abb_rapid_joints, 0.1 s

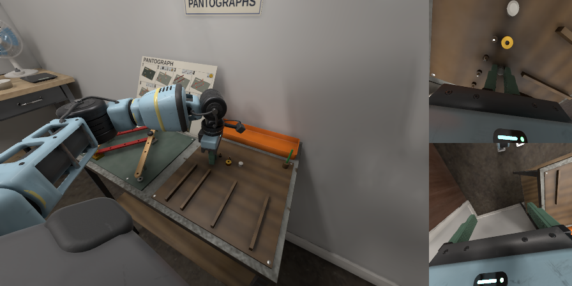R joints 154 48 -88 120 -59 101 -104, 384 -198 228, 0 0 -100, 0 100 0, 110. L joints 116 50 -83 98 -94 93 -21, 539 280 15, -1 0 -100, -93 -36 1, 16. Torso joints 328. Base. Head 34 39. Camera 210 48 414, 64 44 -63, 56 -83 0
T_ROB_R: MoveAbsJ [153.7,48.3,-87.7,120.3,-58.6,100.9,-104.4], vmax, fine, tool0;
T_ROB_R: g_MoveTo 110.0;
T_ROB_L: MoveAbsJ [115.5,50.0,-82.6,98.3,-93.5,93.0,-21.3], vmax, fine, tool0;
T_ROB_L: g_MoveTo 15.7;
Set_torso [328.3];
Set_base [0.0,0.0,0.0];
Set_head [34.4,39.0];

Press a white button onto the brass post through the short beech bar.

T_ROB_L: MoveAbsJ [115.5,50.0,-82.6,98.2,-93.5,93.0,-21.3], vmax, fine, tool0;
T_ROB_L: g_MoveTo 0.0;
Set_base [0.1,-0.2,0.0];
